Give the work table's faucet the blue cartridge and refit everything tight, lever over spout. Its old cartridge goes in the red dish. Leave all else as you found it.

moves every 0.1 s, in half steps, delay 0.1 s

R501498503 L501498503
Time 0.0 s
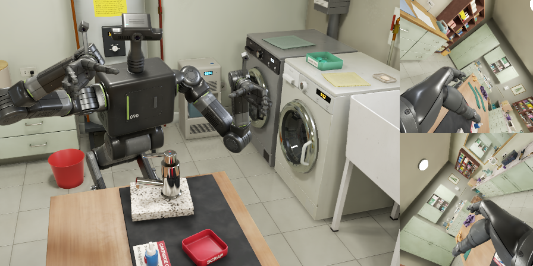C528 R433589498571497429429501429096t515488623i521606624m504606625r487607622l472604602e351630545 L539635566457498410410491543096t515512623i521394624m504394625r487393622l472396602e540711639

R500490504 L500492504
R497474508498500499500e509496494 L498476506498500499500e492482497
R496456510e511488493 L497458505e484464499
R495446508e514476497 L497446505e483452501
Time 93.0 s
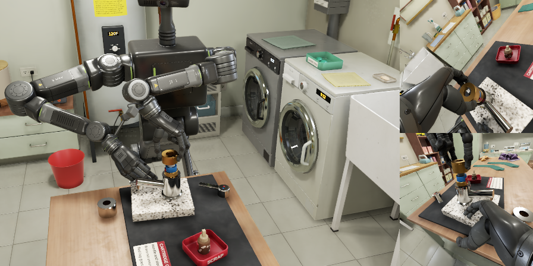C528 R457694548564574520534496406057t515510624i524583625m509582625r490540566l479539560e346641585 L476663525499600494401500516042t519483624i525426625m506427624r490457556l478458551e517611574

hold
Rm494504503
Rm494504503
R503520502m493505503
L505500496
Rm493505503
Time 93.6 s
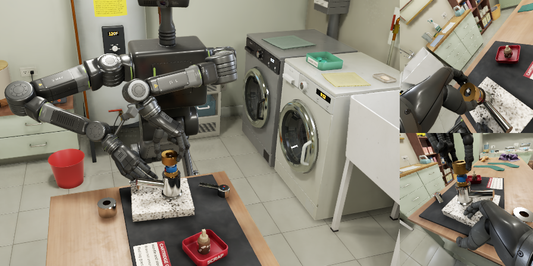C528 R457694548564574520534496406058t515510624i524583625m507582625r490540566l479539560e346641585 L476663525499600493401500516042t520484625i525426625m506427624r490457556l478458551e517611574

hold
hold
Rm494506503 L506502499502510501500t501478496i498509499
L506506499502520501500
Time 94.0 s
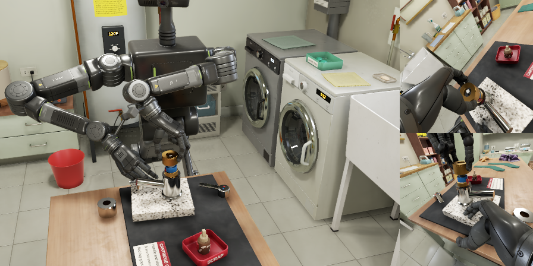C528 R457694548564574520534496406058t515510624i524583625m506582625r490540566l479539560e346641585 L477663524499600493401500516042t520484625i525426625m506427624r490457556l478458551e518611574

L506516499500516500500t501478495i498510498
Rm494507502 L504524498500508500500
L504526498
L502524497
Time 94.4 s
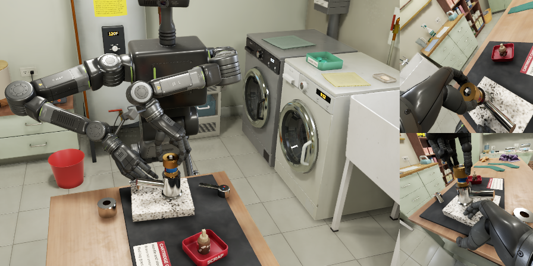C528 R457694548564574520534495406058t515510624i524583625m506582625r490540566l479539560e346641585 L477666525498600494404500526042t520483625i524426626m505427624r490457556l478458551e521612574

L501522498
L501516498
Rm495507503
hold
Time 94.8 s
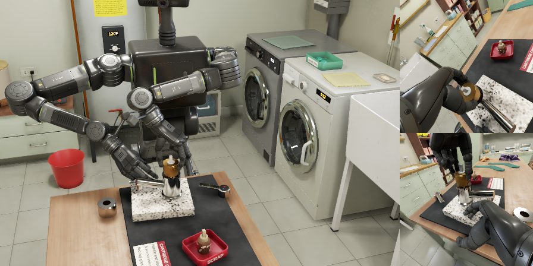C528 R457694548564574520534496406058t515510624i524583625m506583625r490540566l479539560e346641585 L477671525498600494404500527042t521483625i524426626m505427624r490457556l478458551e521614573

L503500499
hold
Rm495508503 L503500499500504500500t499478495i499511498m500511496
L503500499501520498500t499477495i499512498m500512496
L504500498499542497500e533502500
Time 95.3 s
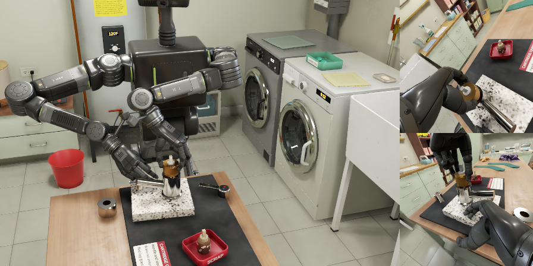C528 R457694548564574520534496406058t515510624i524583625m506583625r490540566l479539560e346641585 L477671525498600494405500532042t521483625i524425626m505427624r490457556l478458551e522614573

L504500498499570497500
Rm495508503 L503500499499590494500e576512503
L501500498497598493500
L501500498499602494500
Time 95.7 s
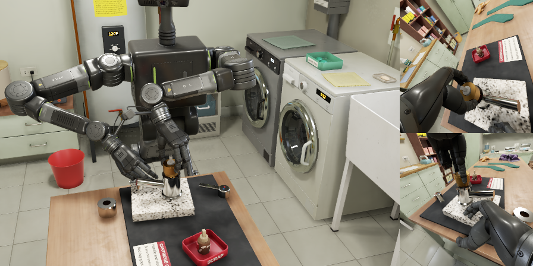C528 R457694548564574520534496406058t515510624i524583625m506583625r490540566l479539560e346641585 L477671524498600494433503574041t521482624i524425626m505427624r490457556l478458551e533615574

Rm495509503 L500500500499602494500e588496522
L500500500497604493500t497478495i498513497
L500500500496604495500
Rm495510503 L501500503498602496500e568514526
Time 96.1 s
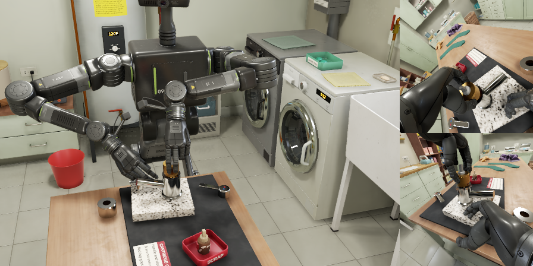C528 R457694548564574520534496406058t515510624i524583625m506582625r490540566l479539560e346641585 L477671524499600495501505600041t521481624i524424626m505426625r490457556l478458551e551616578

L501500503498594496500
L502500501498586496500t499481496i499516497m501516495
Rm495511503 L502500501498582496500
L502500501497580498500
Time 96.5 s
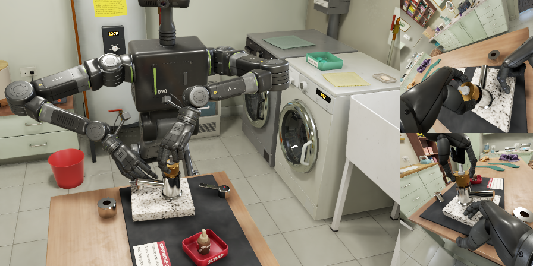C528 R457694548564574520534496406058t515510624i524583625m506582625r490540566l479539560e346641585 L477671524499600494568505573042t518480624i524424626m505424625r490457556l478458551e563620582

L502500501498580499500
Rm494511503 L503500502499582497500t502480496i498515497e485534490
L503500502500584496500
L503500502500588496500
